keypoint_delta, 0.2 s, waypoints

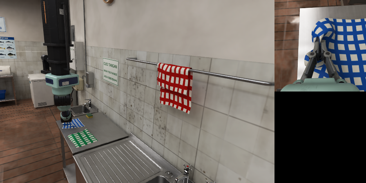R -822 925 1866, -40 69 60, 83 -1 56, 2. Base. Camera 985, 1 27 96, 100 -4 0

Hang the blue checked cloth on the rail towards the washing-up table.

R538421487508499508500497504 B500500500
